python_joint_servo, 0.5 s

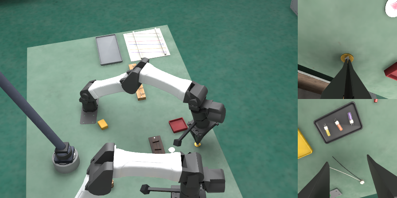R joints 1 27 73 82 91 1, 399 -297 115, -3 -1 -100, 0 100 -1, 75. L joints 27 57 42 72 102 60, 511 71 17, 22 12 -97, -55 83 -2, 2. Camera 373 -936 1262, -3 71 -70, 100 -1 -5
right.servo_j([0.014, 0.470, 1.272, 1.434, 1.583, 0.016])
right.gripper.move(0.075)
left.servo_j([0.466, 0.999, 0.738, 1.265, 1.781, 1.039])
left.gripper.move(0.002)

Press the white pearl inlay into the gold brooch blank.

left.servo_j([0.466, 1.020, 0.631, 1.348, 1.781, 1.044])
